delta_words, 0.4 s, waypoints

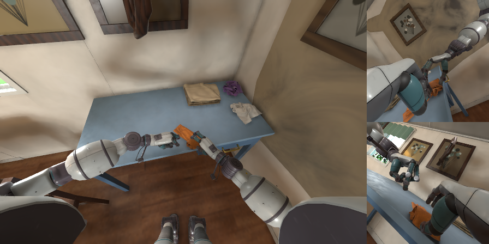R 81 694 375, -44 69 58, -40 -73 55, 58, tips 21 20 153, 30 99 155, 5 98 154. L -39 667 350, 56 81 17, -77 59 -24, 0, tips 30 -54 100, 26 -59 153, 8 -55 93. Base. Head 0 52. Camera 1541, 0 79 62, 100 0 0

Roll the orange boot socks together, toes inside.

R right 6 down 12 near 4 tipaway 4 cw 1 tipleft 3 open 5t500494501i500500500 L right 1 tipaway 0t500499500i500500500m500500500 B500500500 E501500
